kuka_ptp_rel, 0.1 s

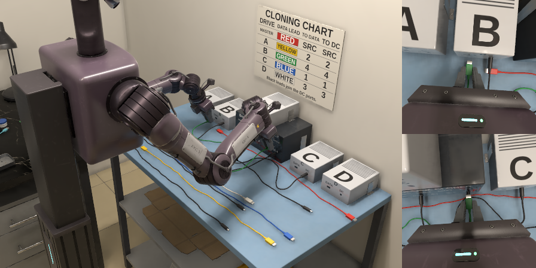R joints 35 7 -24 72 -42 -74 64, 654 -94 83, 42 0 -91, 0 -100 0, 15. L joints 27 17 -7 70 -43 -64 46, 654 268 38, 42 0 -91, 0 -100 0, 15. Torso joints 793. Base. Camera -398 -1091 995, 51 69 -52, 80 -60 -1

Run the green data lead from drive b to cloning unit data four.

R: GRIP(0.0)
L: GRIP(0.1)
